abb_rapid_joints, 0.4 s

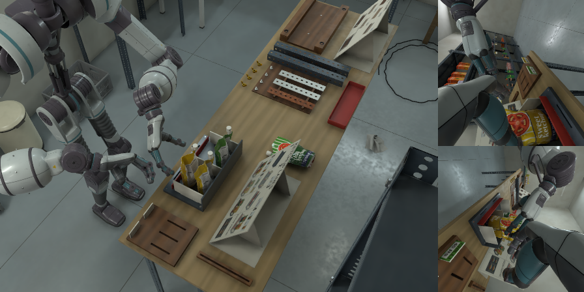R joints 16 70 -26 133 33 -30 -35, 577 -265 196, 84 -14 -52, 17 99 1, 34, tips 21 31 153, 30 85 154, 5 85 154. L joints 37 21 -50 123 13 -68 -28, 592 -89 153, 71 11 -69, -20 98 -5, 119, tips 21 14 152, 30 -130 153, 5 -131 154. Torso joints 563. Base. Camera 1216 -812 1499, -30 51 -81, 87 50 -1
T_ROB_R: MoveAbsJ [15.6,70.4,-25.8,132.5,32.7,-29.7,-34.7], vmax, fine, tool0;
T_ROB_R: g_MoveTo 34.3;
T_ROB_R: Set_thumb [21.4,30.7,152.8];
T_ROB_R: Set_index [30.1,85.5,154.5];
T_ROB_R: Set_middle [5.3,85.2,154.0];
T_ROB_L: MoveAbsJ [36.9,21.5,-50.5,122.8,12.8,-67.6,-28.3], vmax, fine, tool0;
T_ROB_L: g_MoveTo 119.0;
T_ROB_L: Set_thumb [21.5,14.1,151.7];
T_ROB_L: Set_index [29.7,-129.9,153.4];
T_ROB_L: Set_middle [5.5,-130.8,154.1];
Set_torso [563.3];
Set_base [0.0,0.0,0.0];

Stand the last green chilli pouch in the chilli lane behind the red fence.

T_ROB_R: MoveAbsJ [15.6,70.3,-25.8,132.6,32.7,-29.8,-34.7], vmax, fine, tool0;
T_ROB_R: Set_thumb [21.4,30.1,152.8];
T_ROB_R: Set_index [30.1,84.7,154.6];
T_ROB_R: Set_middle [5.3,84.5,154.0];
T_ROB_L: MoveAbsJ [37.3,23.0,-49.4,126.5,14.6,-70.3,-28.1], vmax, fine, tool0;
T_ROB_L: Set_thumb [21.5,14.2,152.0];
T_ROB_L: Set_index [29.7,-129.8,153.4];
T_ROB_L: Set_middle [5.4,-130.8,154.2];
Set_base [-0.1,0.1,0.0];
